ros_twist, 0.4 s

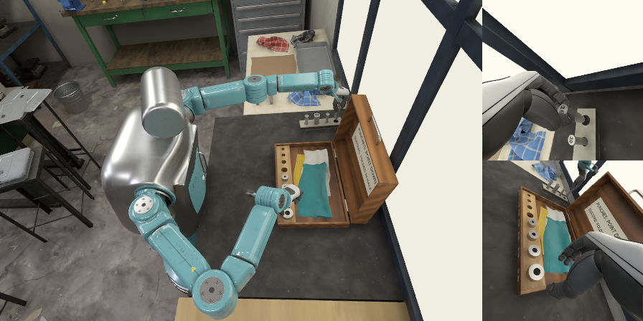R 493 -114 133, -1 0 -100, 64 77 0, 51, tips 15 14 125, 21 79 126, 4 80 126. L 750 412 108, 0 0 -100, -77 -64 0, 12, tips 15 -32 125, 21 -58 126, 4 -58 126. Base. Camera 461 -613 1005, -13 63 -77, 99 5 -12

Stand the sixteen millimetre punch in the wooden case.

right_twist: {linear: {x: 0.000, y: 0.000, z: 0.000}, angular: {x: 0.00, y: 0.00, z: 0.00}}
right_gripper: {position: 0.051}
right_thumb: {thumb_x: 0.000, thumb_y: 0.000, thumb_z: 0.000}
right_index: {index_x: 0.000, index_y: 0.000, index_z: 0.000}
right_middle: {middle_x: 0.000, middle_y: 0.000, middle_z: 0.000}
left_twist: {linear: {x: 0.000, y: -0.001, z: 0.008}, angular: {x: 0.00, y: 0.00, z: 0.00}}
left_gripper: {position: 0.000}
left_thumb: {thumb_x: 0.000, thumb_y: 0.000, thumb_z: 0.000}
left_index: {index_x: 0.000, index_y: 0.000, index_z: 0.000}
left_middle: {middle_x: 0.000, middle_y: 0.000, middle_z: 0.000}
cmd_vel: {linear: {x: 0.000, y: 0.000}, angular: {z: 0.000}}
